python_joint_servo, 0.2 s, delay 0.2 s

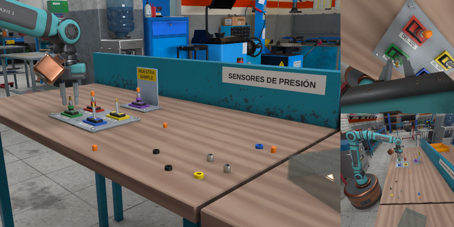R joints -26 8 99 0 73 133, 663 299 56, 0 0 -100, 96 -28 0, 27. Camera 543 -873 296, 36 90 -25, 92 -38 -2
arm.servo_j([-0.461, 0.147, 1.723, -0.003, 1.267, 2.319])
arm.gripper.move(0.027)

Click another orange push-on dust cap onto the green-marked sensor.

arm.servo_j([-0.460, 0.140, 1.692, -0.003, 1.305, 2.320])
